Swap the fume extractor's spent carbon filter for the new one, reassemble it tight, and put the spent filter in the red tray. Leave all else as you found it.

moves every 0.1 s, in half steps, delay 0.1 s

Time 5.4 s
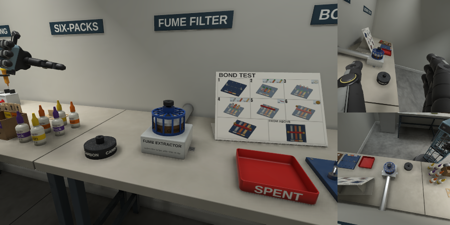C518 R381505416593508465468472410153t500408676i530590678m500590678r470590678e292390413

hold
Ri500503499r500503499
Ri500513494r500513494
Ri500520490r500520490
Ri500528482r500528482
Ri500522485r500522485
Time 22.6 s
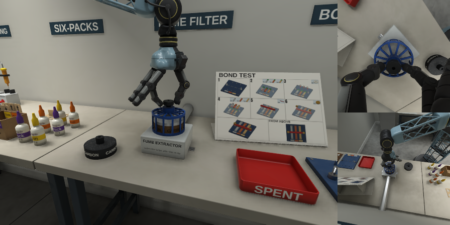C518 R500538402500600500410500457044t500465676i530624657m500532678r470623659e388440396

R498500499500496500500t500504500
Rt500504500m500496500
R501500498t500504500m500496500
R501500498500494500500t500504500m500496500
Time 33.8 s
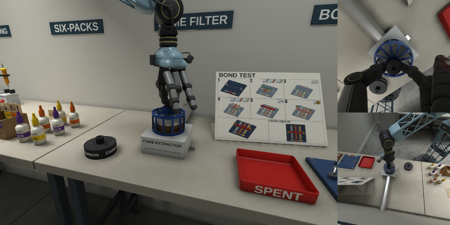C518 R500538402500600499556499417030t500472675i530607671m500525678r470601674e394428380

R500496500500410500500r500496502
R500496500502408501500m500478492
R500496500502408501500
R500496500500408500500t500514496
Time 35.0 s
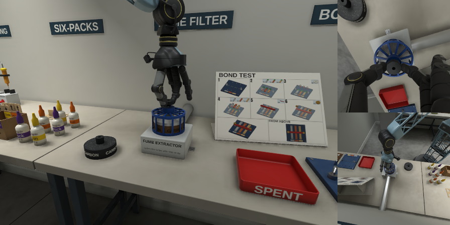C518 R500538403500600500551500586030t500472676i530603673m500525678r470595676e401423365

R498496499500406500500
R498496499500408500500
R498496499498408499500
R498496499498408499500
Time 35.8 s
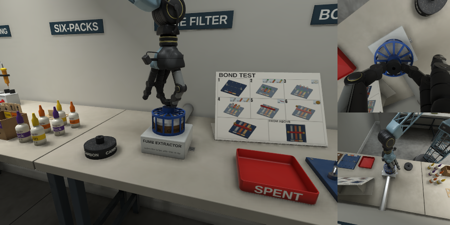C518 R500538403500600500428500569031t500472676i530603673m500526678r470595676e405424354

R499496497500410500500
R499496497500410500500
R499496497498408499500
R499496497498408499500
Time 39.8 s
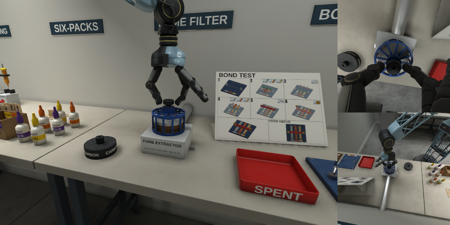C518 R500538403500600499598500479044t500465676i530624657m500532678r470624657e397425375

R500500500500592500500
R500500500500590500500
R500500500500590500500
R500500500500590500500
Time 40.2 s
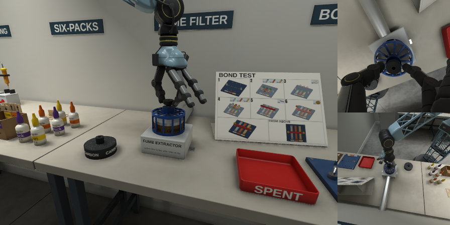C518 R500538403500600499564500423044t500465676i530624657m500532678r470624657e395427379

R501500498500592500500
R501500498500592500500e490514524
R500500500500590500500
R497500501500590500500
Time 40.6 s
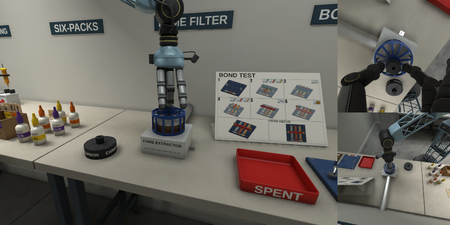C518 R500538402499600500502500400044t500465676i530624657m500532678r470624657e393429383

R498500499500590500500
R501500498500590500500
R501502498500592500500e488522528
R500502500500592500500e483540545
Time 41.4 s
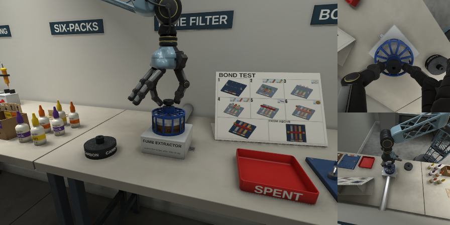C518 R500538403500600500410500457044t500465676i530624657m500532678r470624657e389438394

R500500500t500501500
R500500500498498499500t500504500m500496500
R500500500500496500500t500505500m500495500
Rt500505500m500495500
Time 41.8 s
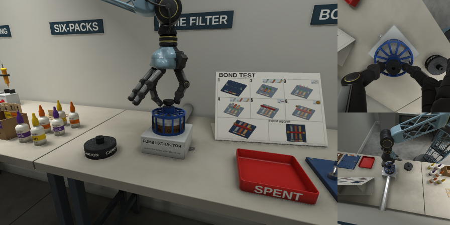C518 R500538402500600500410500456043t500466676i530624657m500532678r470624657e389438394

Rt500505500m500495500
Rt500502499m500497499
R500498500500494500500t500510497i500496504m500484495r500496503
R500498500500464500500t500518493i500493506m500473489r500493506e507482483
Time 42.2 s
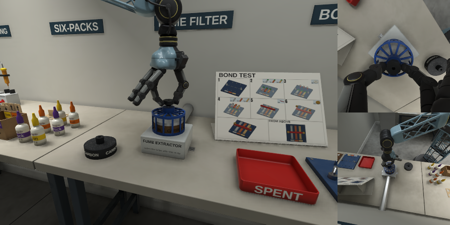C518 R500538402500600500411500455034t500470676i530624657m500527678r470624657e389438394

R500496500498430499500t500521493m500470488r500493506
R500494500500414500500i500492506r500492506
R500494500500410500500t500519494i500492506m500472489r500492506
R500494500500410500500t500517494i500492506m500473490r500492506
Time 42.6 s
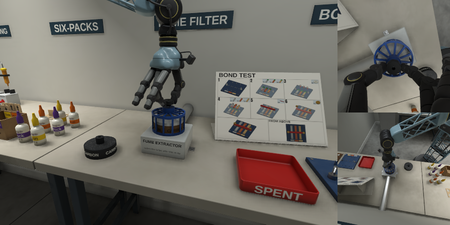C518 R500538403500600499437499423030t500472675i530617663m500525677r470617663e390434391

R500494500501410498500i500492505m500474490r500492505
R500494500500410500500t500516495i500492505m500476491r500492505
R500494500500410500500t500515495i500492505r500492505
R500494500500412500500t500514495i500492505m500477491r500492505
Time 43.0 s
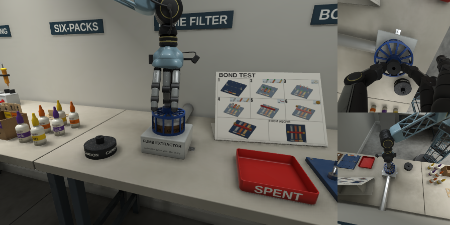C518 R500538402500600499497499400030t500472675i530608670m500525678r470607670e392431387

R500494500501412498500i500492504m500478492
R500494500500410500500t500514496i500495502r500497502
R500494500500410500500i500497501r500499500
R500494500502410501500t500513496i500496501
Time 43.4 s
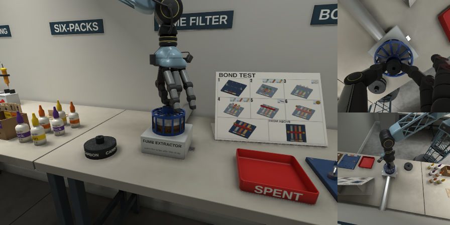C518 R500538403500600499559499419030t500472675i530598675m500526678r470600675e393428383

R500494500502410501500m500479493
R500494500500408500500r500498501
R500494500500406500500t500513496m500480493r500497501
R500494500500406500500t500512496m500481493e505492483
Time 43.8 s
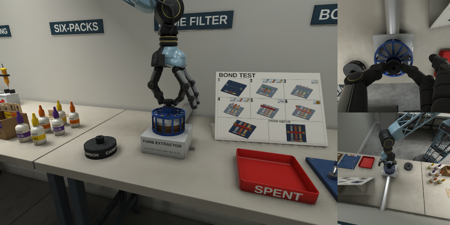C518 R500538402500600500596500472030t500472676i530594676m500525678r470599675e395426377

R500494500500408500500t500511496m500482493r500497501
R497494501500408500500m500483494r500498501
R498494499500406500500m500484494
R498494499500406500500
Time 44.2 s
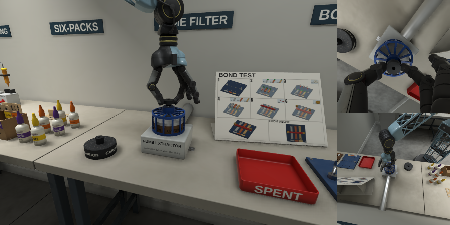C518 R500538403500600499592500539031t500472676i530594676m500525678r470596676e397424373

R500494500500408500500t500510497
R500494500500408500500
R498494499500406500500
R498494499500406500500
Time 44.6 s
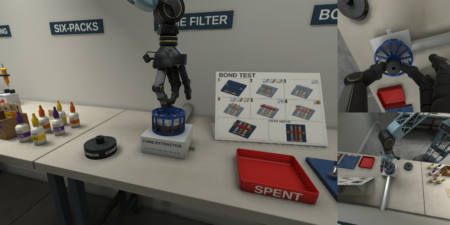C518 R500538403500600500547500588031t500472676i530594676m500525678r470595676e399423368

R498494499500408500500
R498494499500408500500
R498494499500406500500
R498494499498406499500
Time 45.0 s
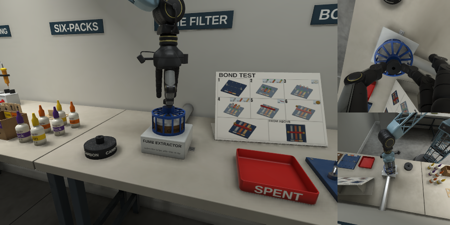C518 R500538403500600500481500598031t500472676i530594676m500526678r470595676e402423362

R499494497498408499500
R498494499500408500500e506500481
R499494497500408500500
R499494497500406500500
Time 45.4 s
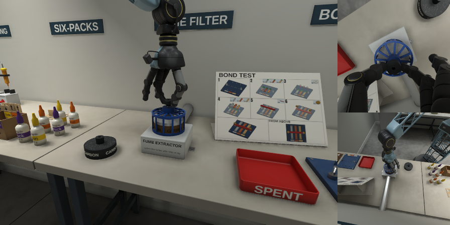C518 R500538403500600499424500564031t500471676i530594676m500525678r470595676e404423358

R499494497500406500500
R501494498500408500500
R501494498500408500500
R499494497500424500500
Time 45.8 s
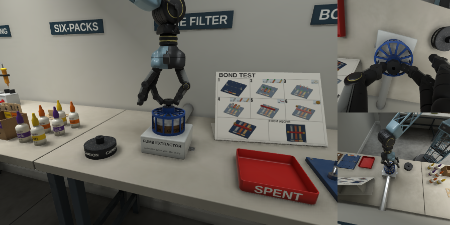C518 R500538403500600500400500502031t500471676i530594676m500525678r470595676e406424353

R499494497501454498500
R500498500500476500500t500511496m500483494
R500502500500484500500
R498502499500484500500e508506486
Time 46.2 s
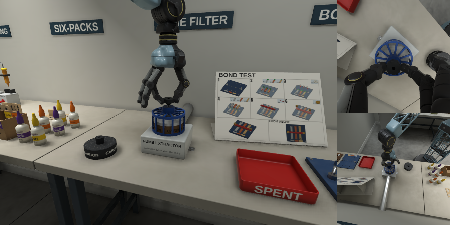C518 R500537403500600500407500463031t500472676i530594676m500525678r470595676e407425349

R498502499500484500500t500512496m500481493e513512471
R498500499500484500500t500513496m500480493e517518460
R498502499500484500500e522526453
R498500499500484500500e521530450
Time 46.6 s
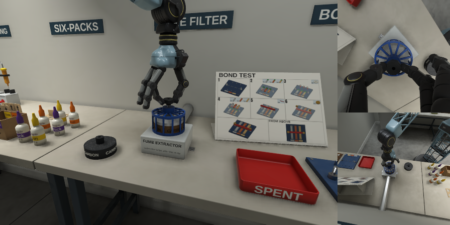C518 R500537403500600499412500452030t500472675i530594676m500525678r470595676e409427344

R501500498500484500500e521536452
R498502499499484502500e519542451
R498502499501486503500e521550450
R497502501502484501500e525562448
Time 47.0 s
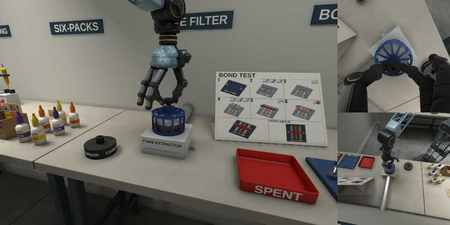C518 R500537403500600499419499442030t500472675i530594676m500525678r470595676e413434334

R499500497500484500500e521572446
R502494494500490500500e515558461
R502490496e505524483
R499484497e501502494
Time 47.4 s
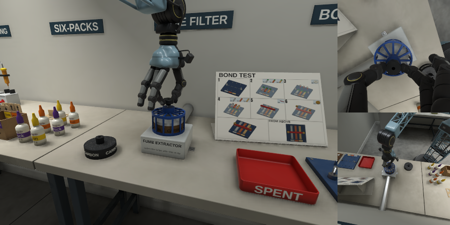C518 R500537403500600500425499434030t500472675i530594676m500525678r470595676e418447325

R498482499
R498488499
hold
R499500502
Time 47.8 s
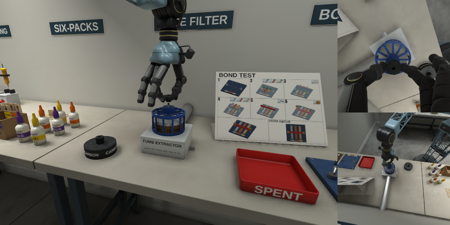C518 R500534403500600500425500434030t500472675i530594676m500525678r470595676e418447324

hold
hold
R498496499500510500500t500515495m500477491
R498492499500526500500
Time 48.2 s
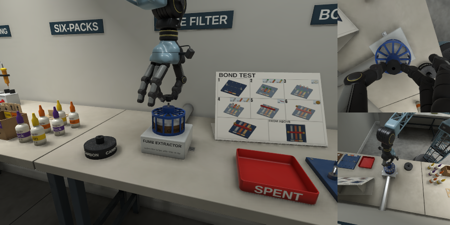C518 R500534403500600500425499434030t500472675i530594676m500525678r470595676e418447324

R494488499500546500500
R487490499500562500500
R478494499500574500500e488454497
R470498498500582500500e478426510
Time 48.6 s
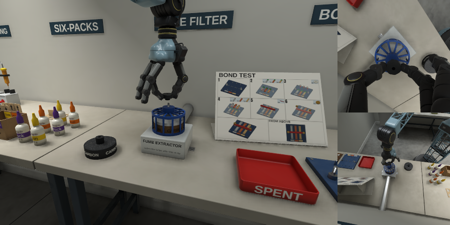C518 R498532403500600500409500459030t500472675i530594676m500525678r470595676e417443324

R457502499500584500500e467400527
R449508497500584500500e457392540
R442512497500584500500e453396549
R441514494500582500500e458416541
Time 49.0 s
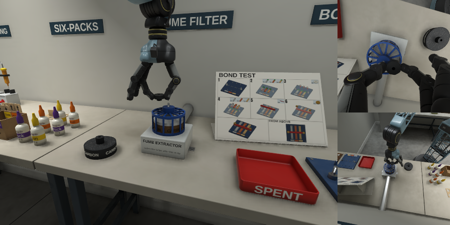C518 R490533402500600500402500518030t500472675i530594676m500525678r470595677e411425329

R448516495502582501500e467442527
R457518494501584503500e475464522
R464520498501584503500e481472524
R468522499499584502500e482476527
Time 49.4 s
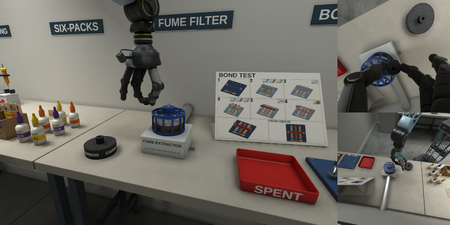C518 R479537401500600500430500572030t500472675i530594676m500525678r470595677e403411335

R470526498500582500500
R471530496500580500500
R467550496499560502500
R461578499499528502500
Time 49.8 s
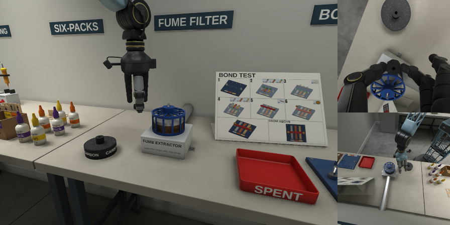C518 R473543400500600500484500599030t500472675i530594676m500525678r470595677e399406342

R467602496500506500500
R477610497
R488604497
R494594499
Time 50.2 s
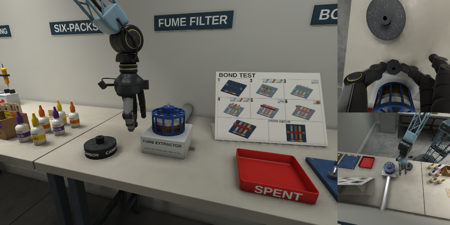C518 R466561400500600499496501600030t500472675i530594676m500525678r470595677e402413346

R498572499
R500548500
R502524501
hold
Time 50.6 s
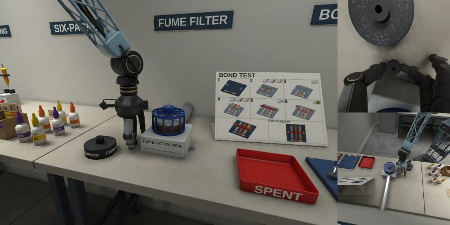C518 R466577400500600499496501600030t500472675i530594676m500525678r470595677e406423349

hold
hold
Rt500511497m500483494
R498498499t500503499m500495499
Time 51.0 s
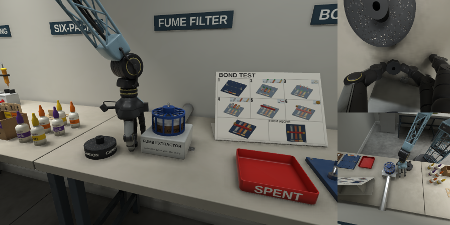C518 R466578400500600500496500600030t500472675i530594676m500525678r470595677e406424350

Rt500499500m500501500
R500498500
Rt500499500
Rt500499500m500500499
Rt500496500i500502499m500503500r500502499
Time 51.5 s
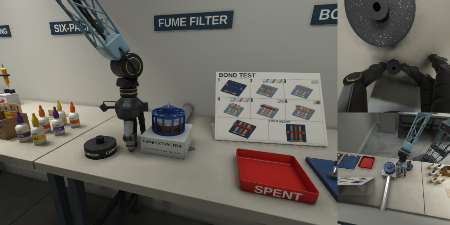C518 R466578400500600500496500600034t500470675i530594676m500527678r470595677e406424350

R500492500t500497500
R500474500t500494500i500510495m500506500r500510495
R500448500t500492500i500519490m500508500r500517491
R503420499t500489500i500518490m500511500r500522486
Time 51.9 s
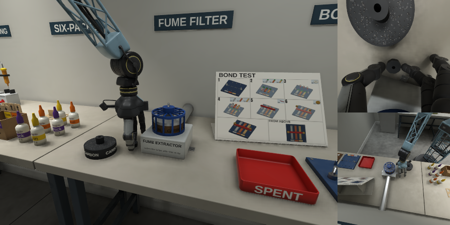C518 R466576400500600500496500600040t500467676i530597675m500530678r470597675e406422349

R509402500t500490500i500518488m500510500r500516489
R518394499i500512491r500511491
R524402500500508500500i500509493r500508493
R525424498504528495500i500505496r500506495
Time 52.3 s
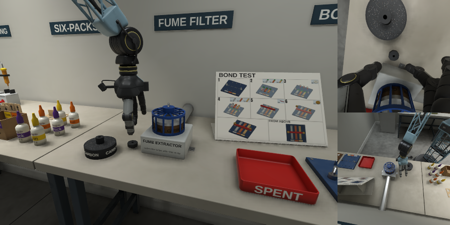C518 R468557400501600500496500600062t500457676i530619662m500541678r470618662e401411346

R522448499509546489500i500503497
R519466497513560484500
R516474498516570483500
R514478497520572485500
